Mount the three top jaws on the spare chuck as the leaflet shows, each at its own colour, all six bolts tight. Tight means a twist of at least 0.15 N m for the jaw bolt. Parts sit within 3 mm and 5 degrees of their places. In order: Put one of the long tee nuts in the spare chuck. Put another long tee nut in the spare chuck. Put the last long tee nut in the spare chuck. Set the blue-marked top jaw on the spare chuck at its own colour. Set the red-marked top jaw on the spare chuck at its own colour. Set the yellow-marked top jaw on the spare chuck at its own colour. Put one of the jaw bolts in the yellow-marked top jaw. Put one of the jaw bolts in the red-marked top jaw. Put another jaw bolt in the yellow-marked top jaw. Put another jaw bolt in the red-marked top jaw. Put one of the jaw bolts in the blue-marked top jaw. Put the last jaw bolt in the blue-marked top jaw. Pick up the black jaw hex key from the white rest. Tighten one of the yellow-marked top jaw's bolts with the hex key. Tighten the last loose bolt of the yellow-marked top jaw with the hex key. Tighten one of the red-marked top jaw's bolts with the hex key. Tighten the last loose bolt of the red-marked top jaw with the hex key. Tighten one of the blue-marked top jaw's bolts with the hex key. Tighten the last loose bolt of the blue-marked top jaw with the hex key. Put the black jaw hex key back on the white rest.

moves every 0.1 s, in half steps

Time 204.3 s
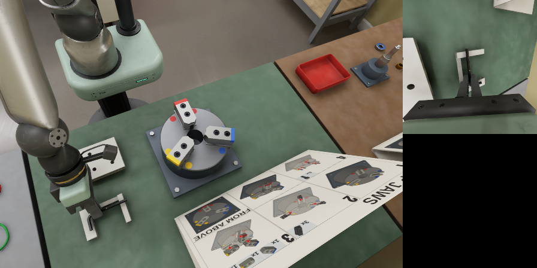C563 R453651270521587457538452421006e428535357

hold
R500500500
hold
hold
R500500500500500500514
R500500500500500500508
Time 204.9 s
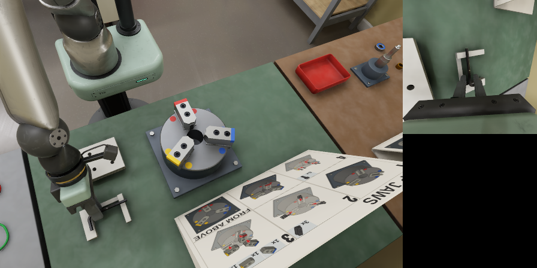C563 R453651270521587456538451421019e428535357

hold
hold
hold
hold
R496484508
R494468515
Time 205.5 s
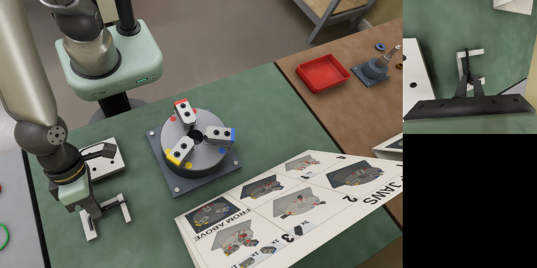C563 R452649271521587456538451421014e428534358

R493450518501500502500
R496436511501500504527
R498418507502502509500
R500408503504502512500
R499404498504502512500
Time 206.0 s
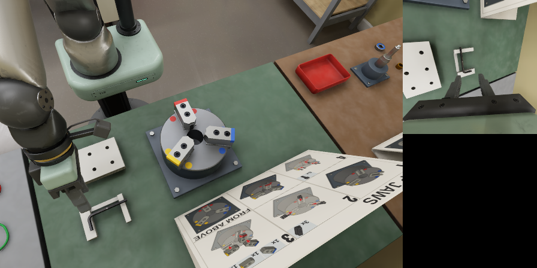C563 R452628273515589458540456420041e431529373

R499410498503504510500
R500432500503502508500
R500456500502500506500
R499480498
R502492499
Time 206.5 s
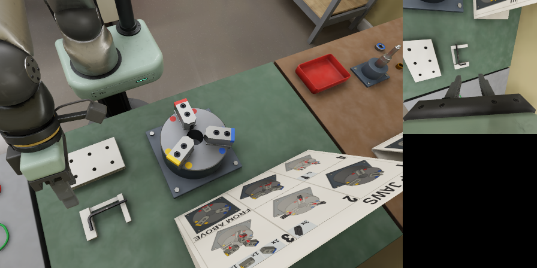C563 R451614273509591459541459419041e430528380

hold
hold
R500502500
hold
hold
hold
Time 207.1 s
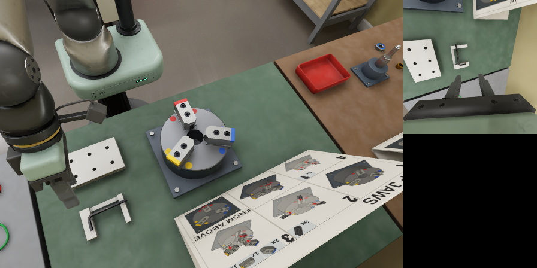C563 R452615273509591459541459419041e430528380

hold
hold
hold
hold
hold
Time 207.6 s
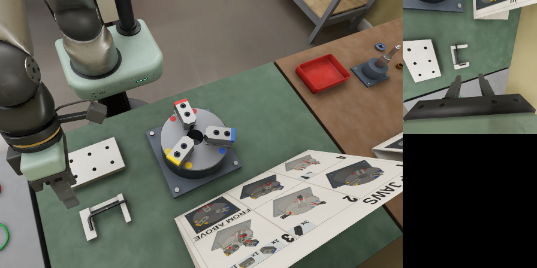C563 R452615273509591459541459419041e430528380

done
